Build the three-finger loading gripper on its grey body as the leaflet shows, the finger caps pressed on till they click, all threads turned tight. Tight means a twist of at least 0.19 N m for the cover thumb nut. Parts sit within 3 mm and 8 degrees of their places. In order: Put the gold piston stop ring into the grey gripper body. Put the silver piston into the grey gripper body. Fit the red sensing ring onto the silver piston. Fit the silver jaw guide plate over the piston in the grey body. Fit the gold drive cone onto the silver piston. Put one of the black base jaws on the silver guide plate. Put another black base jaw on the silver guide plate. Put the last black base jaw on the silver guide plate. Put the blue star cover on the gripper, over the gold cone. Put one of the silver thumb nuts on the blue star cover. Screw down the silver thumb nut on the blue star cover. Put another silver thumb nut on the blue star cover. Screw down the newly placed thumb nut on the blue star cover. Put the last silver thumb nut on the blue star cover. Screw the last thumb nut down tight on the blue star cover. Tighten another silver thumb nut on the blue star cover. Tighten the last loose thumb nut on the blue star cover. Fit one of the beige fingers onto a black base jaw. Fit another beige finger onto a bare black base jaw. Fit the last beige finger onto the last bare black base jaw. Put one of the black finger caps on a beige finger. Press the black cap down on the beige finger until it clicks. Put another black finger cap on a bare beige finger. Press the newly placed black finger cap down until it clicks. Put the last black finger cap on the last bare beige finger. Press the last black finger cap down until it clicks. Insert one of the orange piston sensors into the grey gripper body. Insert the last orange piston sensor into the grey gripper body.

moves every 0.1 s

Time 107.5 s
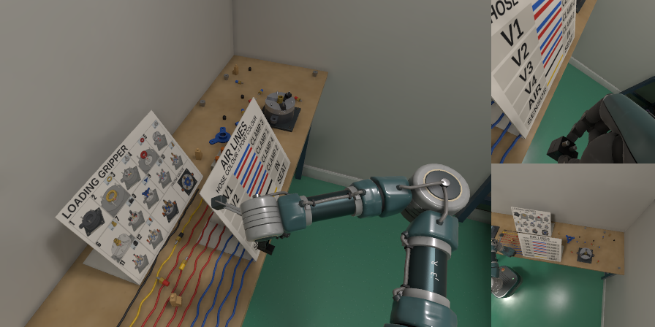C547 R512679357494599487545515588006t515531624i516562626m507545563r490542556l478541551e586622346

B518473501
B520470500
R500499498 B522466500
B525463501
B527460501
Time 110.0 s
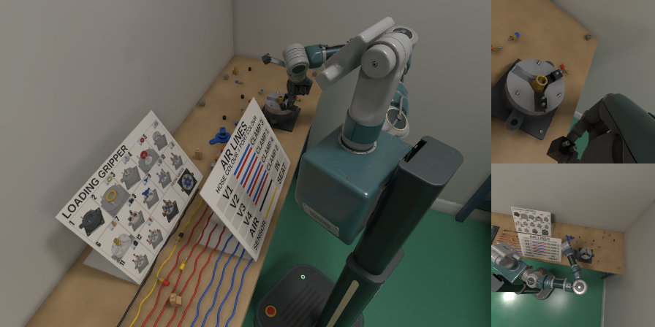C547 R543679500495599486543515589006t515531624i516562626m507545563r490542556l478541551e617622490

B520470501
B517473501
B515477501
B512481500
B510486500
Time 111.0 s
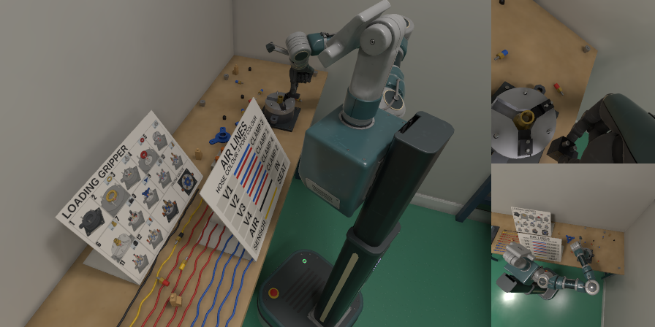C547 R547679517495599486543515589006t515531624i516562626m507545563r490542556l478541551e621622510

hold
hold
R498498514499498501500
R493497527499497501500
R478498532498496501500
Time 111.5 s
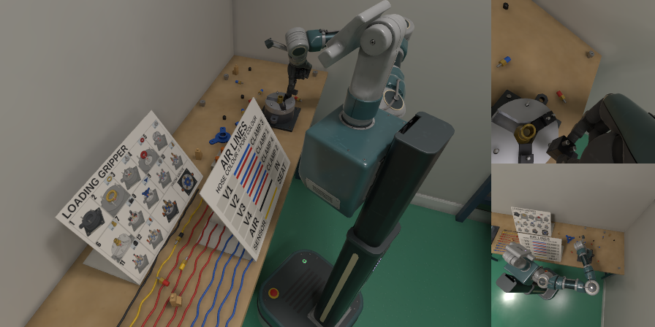C547 R545679525494599484540517590007t517531624i515561625m507545563r490543556l478541551e622623510

R463501529497495501500t500511497
R462512523498496501500e468498509
R471523516499497501500e476501506
R485528508
R495526502500499501500
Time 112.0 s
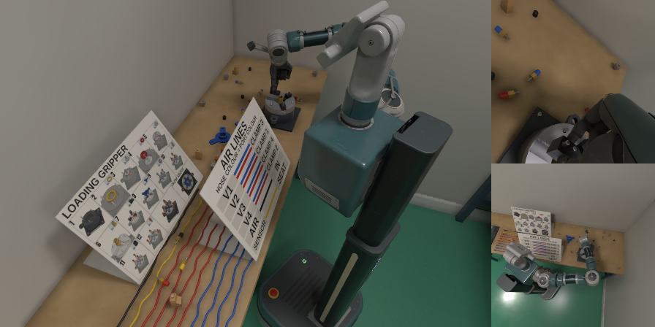C547 R530689535494598480535520592007t517531624i515561625m507545563r490543556l478541551e607623514

R500516499
hold
Rt499511496
hold
R501500497501500501500
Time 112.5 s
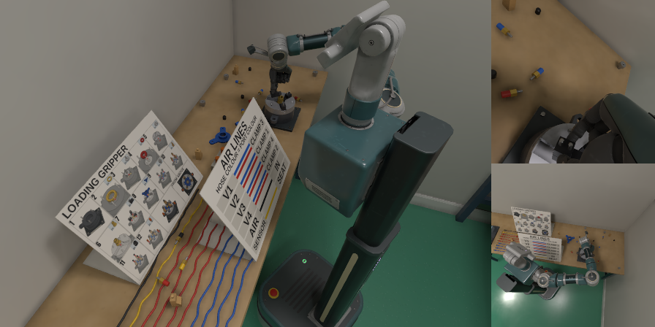C547 R530691535493598481534521592006t517531624i515561625m507545563r490543556l478541551e607624514

R501498497503500507500t498511497
R501496496506500514500
R500495495509500521500
R500497495510500525500
R500503496508500522500
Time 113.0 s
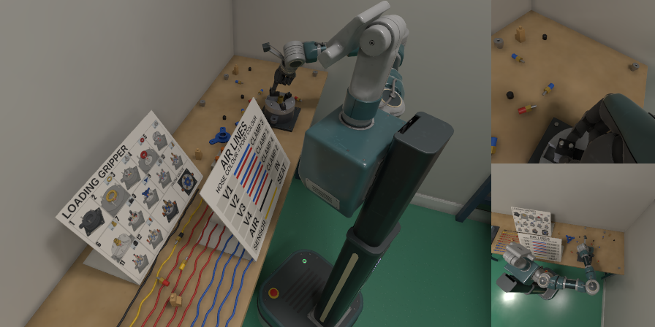C547 R529690534462592493528518594007t514531624i515561625m507545563r490543556l478541551e621629511

R499507497506500516500
R498506497503500509500
hold
hold
hold
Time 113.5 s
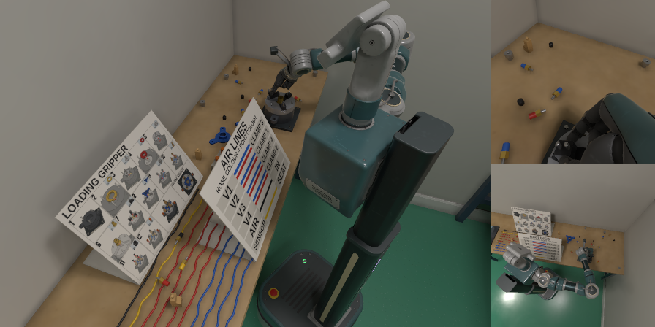C547 R528692534452588496525518595007t514531624i515561625m507545563r490543556l478541551e627633509

R501489498
R502480501e505493497
R505484512503500502500t503511497e510495495
R510496526505500504500
R516513538506501505500
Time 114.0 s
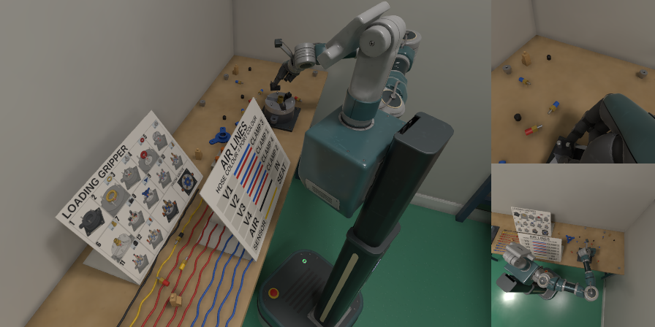C547 R530687540449586500525515596007t515531624i515561625m507545563r490543556l478541551e631632507

R520526546508501506500
R521532550509501507500
R521533549509501507500
R520533546509501507500
R519533542508501506500
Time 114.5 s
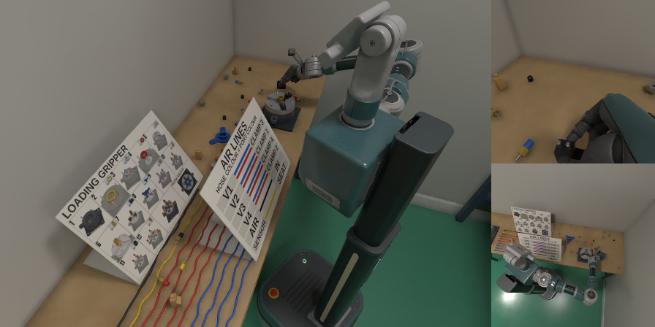C547 R541705569439578513525503597007t515531624i515561625m507545563r490543556l478541551e636639505

R514529531506501505500e491507505
R508523519504501503500
R503512507
R501504501
hold
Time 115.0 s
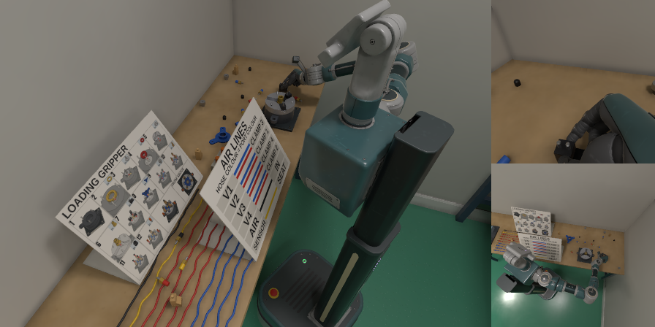C547 R544714577436575517526500597007t515531624i515561625m507545563r490543556l478541551e633641506

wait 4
R499498499
hold
hold
hold
R500500498
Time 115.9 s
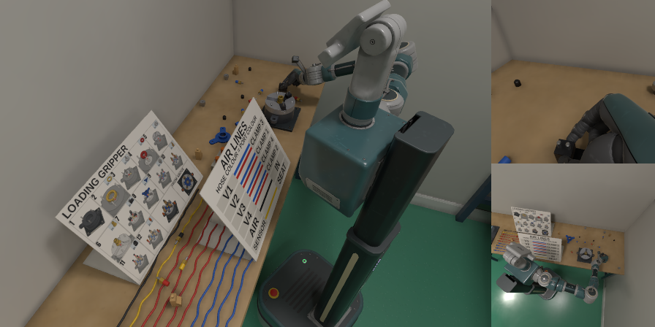C547 R544714577436575517526500597007t515531624i515561625m507545563r490543556l478541551e633641506

R500502498
R500503499
R500504499
R500504498
R501504498
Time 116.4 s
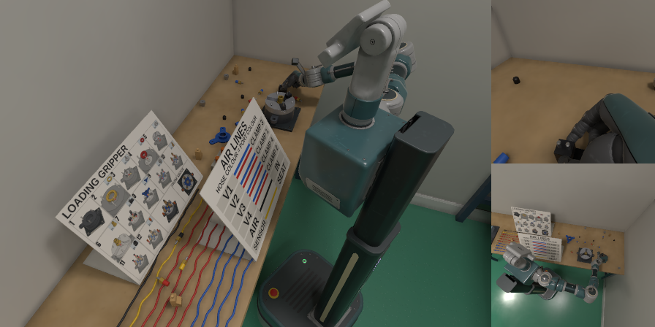C547 R544716577436575517526500597007t515531624i515561625m507545563r490543556l478541551e632642507

R501503499
R500499499
R500498498500500500500
hold
hold
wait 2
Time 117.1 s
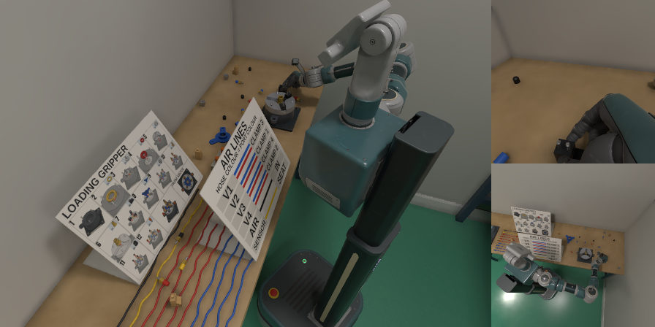C547 R544716577436575517526500597007t515531624i515561625m507545563r490543556l478541551e632642507

R500499499t500510498i501491497
Rt500504499i501496499
Rt500499500i500501500
Ri500501500
Rt500498500i499502500
Rt500498500i499502500
Rt501496500i500505500m500500501r500500501
Rt500496500i500505500m500500502r500499502l500499501
Rt500498500m500499507r500498506l501498505
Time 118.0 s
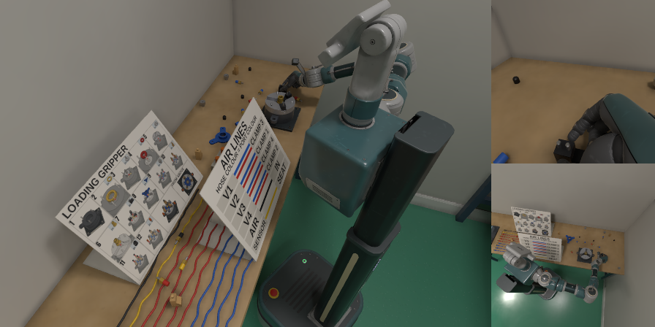C547 R544716577436575517526500597015t515525624i515567625m507545564r490542556l478541551e632642507

Ri500502500m500500506r500499504l500499504
Rm500500504r500499506l501499506
Rm500500502r500499505
R500498499m500500502l501499504
Rr500500502l500500502
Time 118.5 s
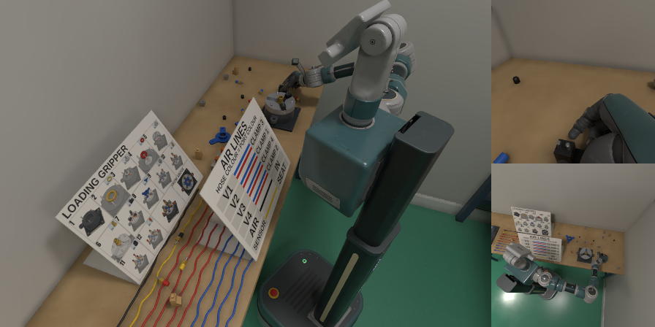C547 R544716577436575517526500597016t515525624i515569625m507544570r490540565l479539558e632642507

R500496498m500500502r500500501l500500501
R500489498m500500502
R500480498t500498500i500501500m500500502
R501474499499500494500i500502500m500500502
R502473499497499486500t500498500
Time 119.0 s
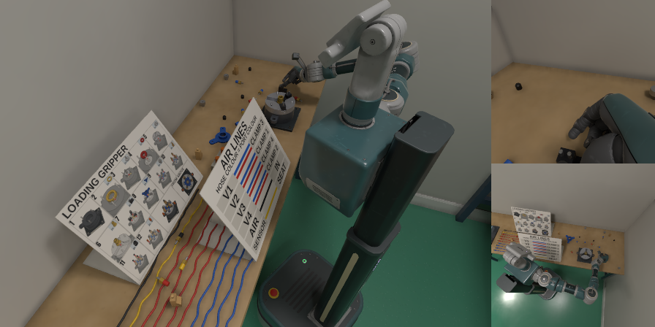C547 R544709577438577517526499596018t515524624i515570626m507544573r490540566l478539559e634640506

R502477498494498477500
R502482497492498470500e477482511
R502487496491498468500e466480515
R502493496492498468500
R502501497494499475500
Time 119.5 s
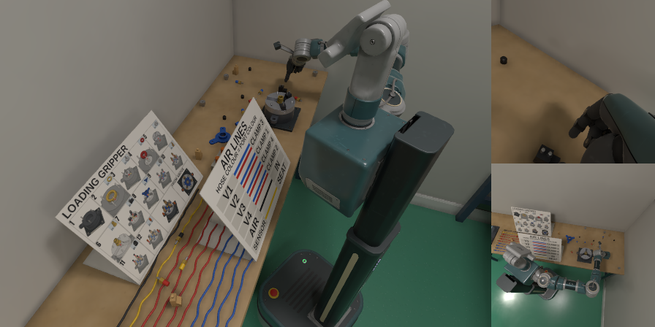C547 R548701576484599504522500597019t515523624i515571626m507544574r490540566l478539559e622631511

R502508498496499483500
R502508499498500491500
hold
R500500498
hold
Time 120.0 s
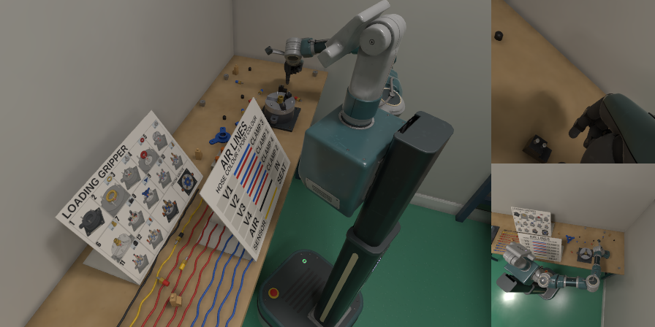C547 R549704576500600500522500598019t515523624i515571626m507544574r490540566l478539559e615630513

hold
hold
R487506502500502500500
R477514505500504499500
R481520503500503499500
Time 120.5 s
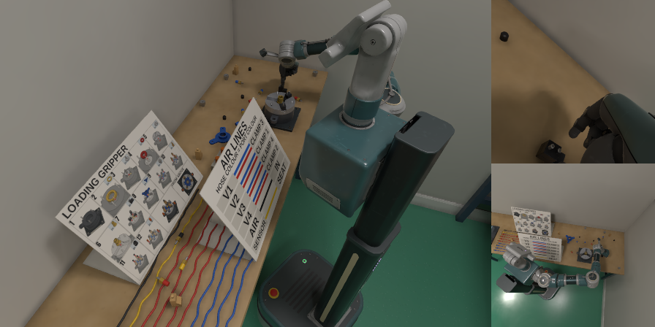C547 R543708577500600500526500597019t515523624i515571626m507544574r490540566l478539559e608631515

R494521500t500503500i500497500
R502515499t500506500i500495500
R502508498i500495500
R499504499t500505500i500495500
Rt500504500i500495500
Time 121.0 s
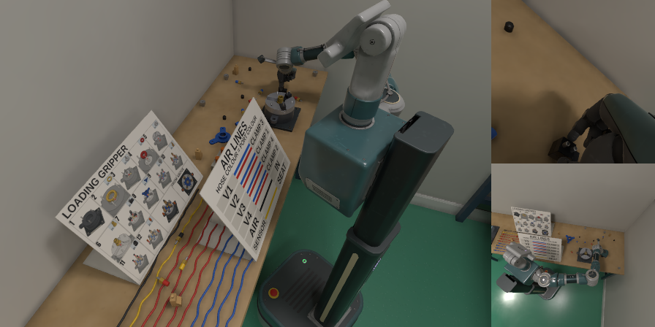C547 R542715577500600500526500597010t515529624i515565626m507544574r490540566l478539559e605634516

Rt500504500i500495500
R501499498t499504500i500494500
Rt500502499i500497499
Rt500506498i501493497m500500499r500500499l500500499
Rt501511497i502489496m500500497r500500497l501500497
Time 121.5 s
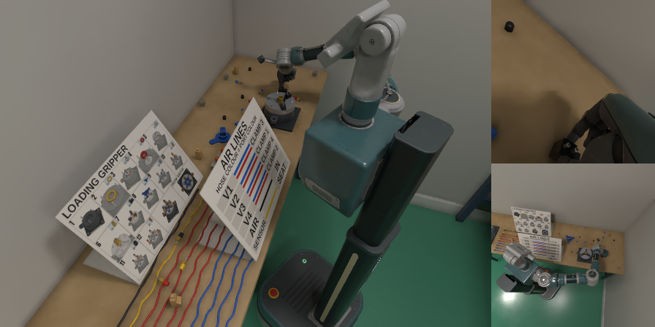C547 R542715577500600500526500597007t515530624i515562626m507544574r490540566l478539559e605634516

Rt501512497
R500495498i502489497m500500497r500500497l501501497e498495500
R500489499m500500497r500500497l501501498e499494500
R498475497m500500497l501501498e503491499
R498460493m500500497r500500497l500500498e509486497
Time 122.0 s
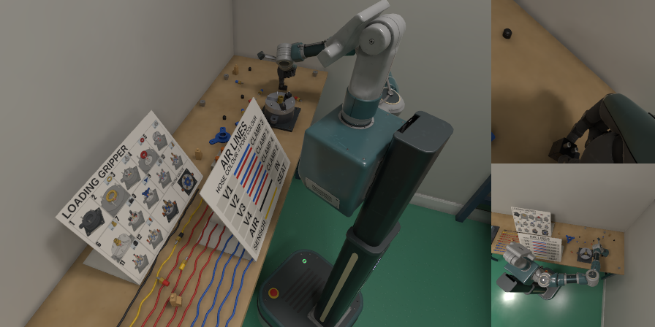C547 R542708577500600500526500597006t515531624i516562625m507544568r490540561l479540555e606631515

R494449482498501501500
R488447468495502501500m500500497r500501497l500500498
R482456454493502502500
R478472443492503502500m500500497r500501498l500501498e497486498
R477487438491504502500e491490500
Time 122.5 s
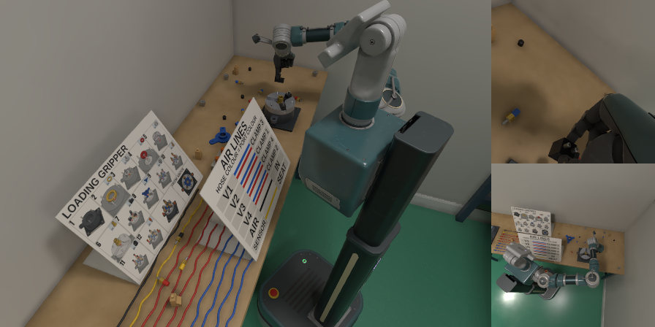C547 R534687555496599490530510595006t515531624i516562625m507544564r490541557l479541552e609623514

R476496438491503502500e488494501
R480506448492502502500m500501499r500501499l500501499e488499502
R487515464494502501500
R494516480
R497508491r499502499
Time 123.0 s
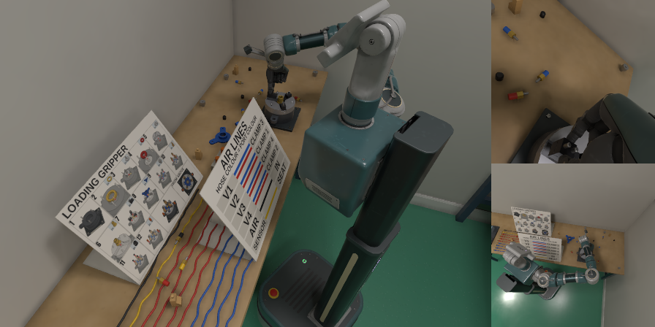C547 R527691535494598481533520592007t515531624i516562625m507545563r490542556l478542551e604622514

hold
hold
hold
R500500499499501500500
R500501500498503498500
R499502500498503497500
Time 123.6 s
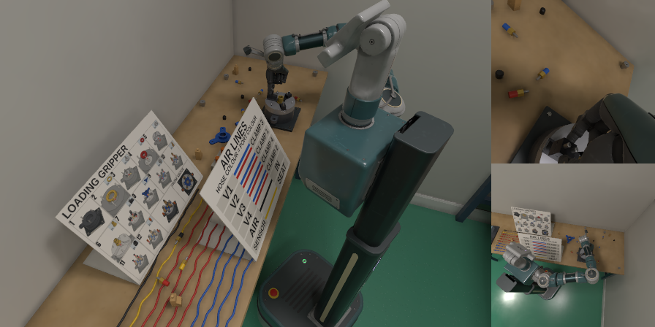C547 R527692535494598479535521591007t515531624i516562625m507545563r490543556l478542551e602622515

R499503499
R500503499
R501502500t502511497
R501501500
R501501500
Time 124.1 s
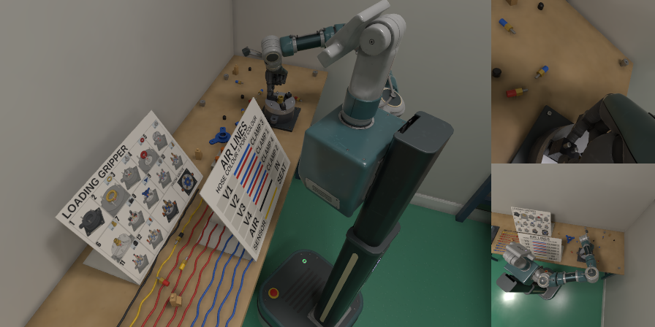C547 R527694536496598478537522590007t516531624i516562625m507545563r490543556l478542551e601623515

R500501499502500499500
R499501497505500498500
R498502495508500497500
R498503494510500496500
R498503494510500496500
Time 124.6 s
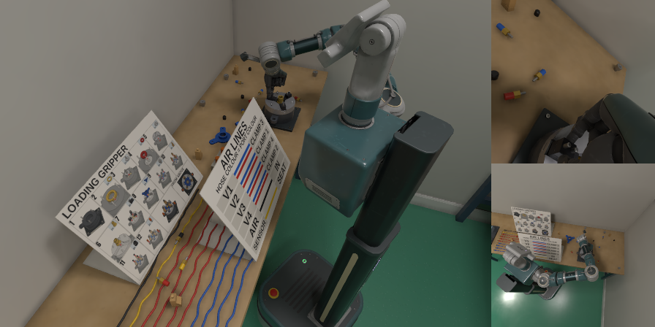C547 R526695535500599489537511592007t516531624i516561625m507545563r490543556l478542551e598623515

R498503495509500497500
R498503496506500498500
R499503498e495499500
R500503499e498500500
Re499500500
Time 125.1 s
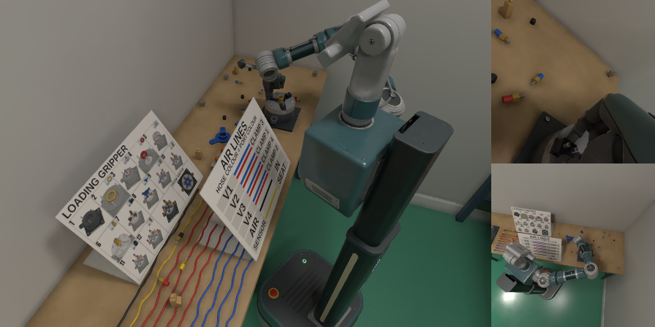C547 R526697534503600498537501593007t516531624i516561625m507545563r490543556l478542551e594622515

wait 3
Rt500506498i500495498
Rt500499500i500499500
Ri500501500
R500500498t500499500i500502500
Rt500498500i500502500
Rt500497500i500503500
Rt500495500i500505500m500498503r500498504l500499503
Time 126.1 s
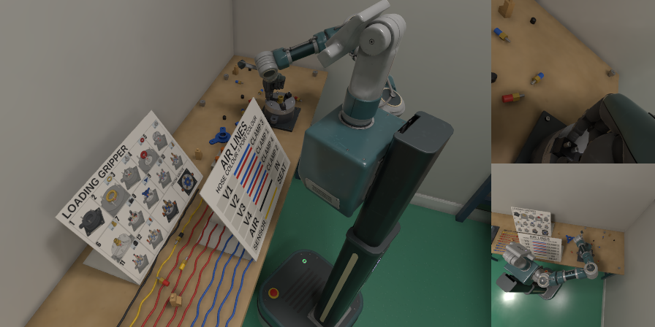C547 R526698534503600497537501593012t516528625i516564625m507545563r490543556l478542551e594622515

Rt500497500m500499503
Rm499500506r500498507l501498506
Rt499500500m499500506r500500504l501499503
Ri499500500m499500506r500500504l500500503
Rm500499504l500500502
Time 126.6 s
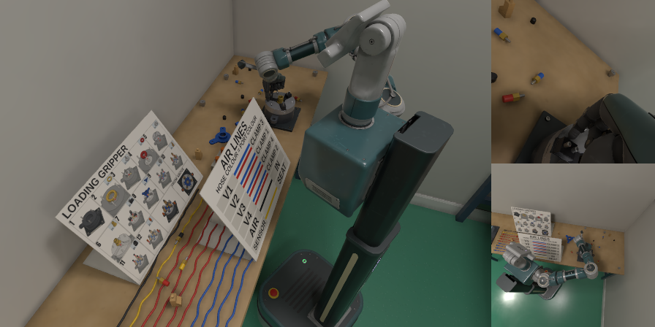C547 R526698534503600497537501593016t515525625i516569625m506544570r490541562l478540556e594622515

R500498499m500500502r500500502
R500497499m500500502r500500502
R500492499l501500501
R500483498r500499501
R497478496500495500500t500495500i500505500r500499501
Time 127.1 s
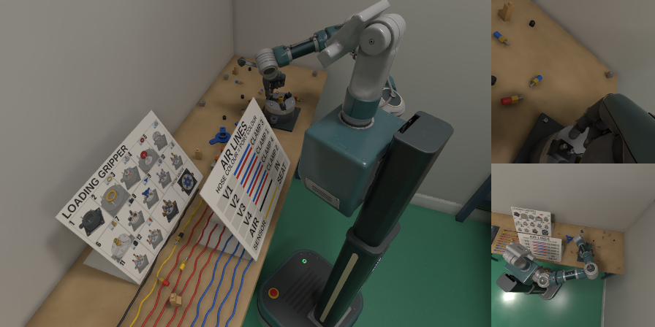C547 R525694534503600498537501593016t515525625i515569625m506543574r490541565l479540559e595621515

R492480493500487500500t500489500i500510500l500499501
R486487489501477500500
R481497486501468501500e509496498
R478503484500464501500
R478505484500462501500
